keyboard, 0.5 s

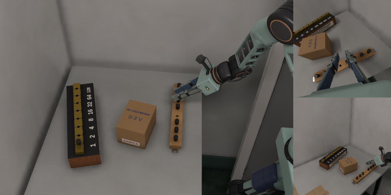R 118 989 963, -68 70 22, 31 1 95, 26. Base. Camera 1907, 0 72 69, 100 0 0

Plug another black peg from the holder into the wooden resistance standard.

> d8 f33 w5
